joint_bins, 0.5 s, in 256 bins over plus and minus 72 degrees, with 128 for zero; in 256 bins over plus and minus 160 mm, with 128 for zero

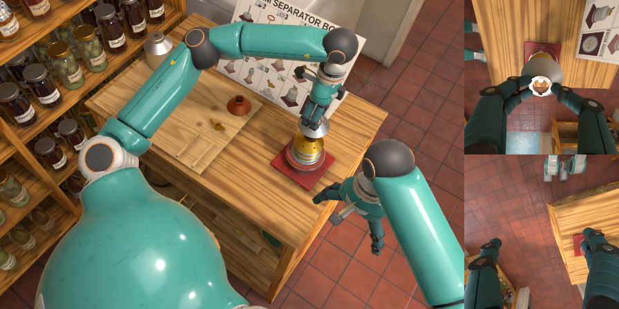R joints 151 82 -85 116 127 -100 -21, 386 -195 1075, 0 0 -100, 0 100 0, 126, tips 0 -75 146, 12 74 147, -12 74 147. L joints 135 43 -78 70 -71 102 70, 563 46 1028, -1 0 -100, 98 20 -1, 28, tips 0 23 145, 12 -23 146, -12 -21 146. Torso joints 369. Base. Camera 16 -271 1814, 34 40 -85, 77 -64 0

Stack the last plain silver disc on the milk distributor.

128 128 128 128 128 128 128 255 128 128 128 128 128 128 128 128 128 124 129 129 130 129 125 128 26 128 128 128 128 128 128 128 128 128 128 128 128 128
